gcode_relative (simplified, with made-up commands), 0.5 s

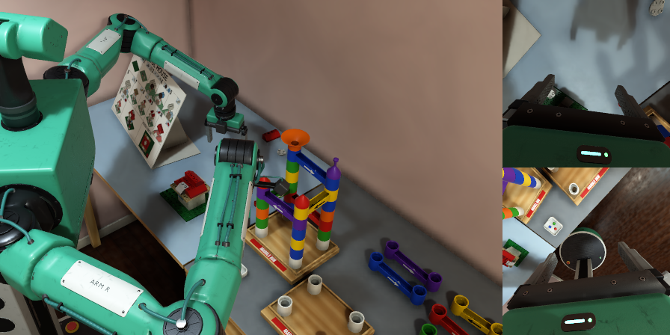R 484 -129 368, 0 0 -100, 0 -100 0, 110. L 487 479 138, 4 9 -100, 91 -42 0, 110. Base. Camera 436 -921 1234, 7 75 -65, 100 -8 2

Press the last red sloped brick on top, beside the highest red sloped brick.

T2 G91 G1 X70.5 Y82.6 Z-25.7 A3.3 B-1.5 C18.1 S110.0
